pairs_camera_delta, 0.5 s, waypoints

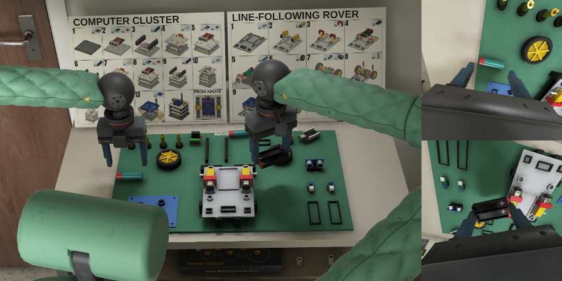R 141 29 1647, 5 77 63, -91 30 -30, 71. L -206 49 1722, 5 77 63, 100 -2 -5, 75. Camera 1190, -4 -77 -64

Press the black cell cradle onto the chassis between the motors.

R: position x=-46 y=-6 z=-7 rotation rx=+2.2 ry=+39.3 rz=+32.3 grip=-10 | L: position x=+0 y=+0 z=+0
